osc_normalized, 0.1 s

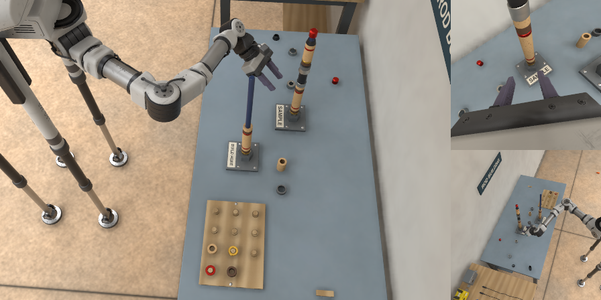R 859 23 137, 66 -33 -68, -46 -89 -1, 47. Base. Camera 715 -889 1267, -1 49 -87, 100 3 0

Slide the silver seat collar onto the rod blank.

[0.081, 0.103, -0.065, 0.000, 0.003, 0.068, 0.14, 0.000, 0.000, 0.000]
